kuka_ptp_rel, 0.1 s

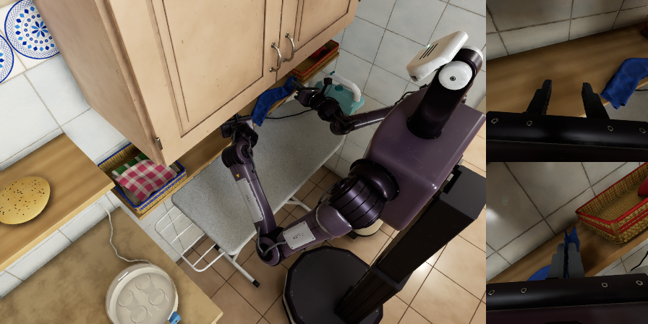R joints 17 43 -57 111 64 -38 46, 585 -245 1193, 96 -26 -10, -27 -86 -42, 3. L joints 22 25 -14 109 -50 -43 -125, 618 95 1229, 75 -43 -50, -50 -87 0, 44. Torso joints 944. Base. Camera -3 674 2140, 41 -42 -81, -73 -68 -2

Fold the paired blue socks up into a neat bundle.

R: PTP_REL {A1 0.63, A2 -0.33, A3 -0.50, A4 -0.04, A5 0.26, A6 -0.37, A7 -3.44}
R: GRIP(0.1)
